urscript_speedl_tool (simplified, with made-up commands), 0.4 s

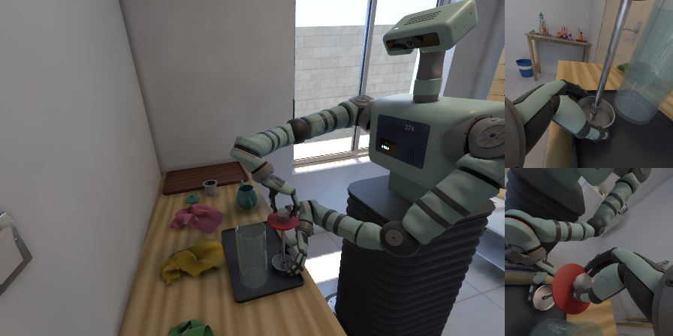R 67 372 547, 0 100 -1, 92 0 -39, 36, tips 12 15 104, 18 64 106, 3 63 105. L 67 567 548, -77 58 -28, -34 0 94, 63, tips 13 -3 105, 17 -78 105, 4 -79 105. Base. Camera 592, -2 39 92, 100 6 0

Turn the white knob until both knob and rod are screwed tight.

right: speedl(in_tool([0.000, 0.000, 0.002, 0.00, 0.00, 0.00]), a=5)
right: rq_move(225)
right: set_thumb([0.000, 0.007, 0.000])
right: set_index([0.000, -0.013, 0.000])
right: set_middle([0.000, -0.011, 0.000])
left: speedl(in_tool([0.000, 0.000, 0.000, 0.00, 0.00, 0.00]), a=5)
left: rq_move(101)
left: set_thumb([0.000, 0.000, 0.000])
left: set_index([0.000, 0.000, 0.000])
left: set_middle([0.000, 0.000, 0.000])
set_base([0.000, 0.000, 0.000])
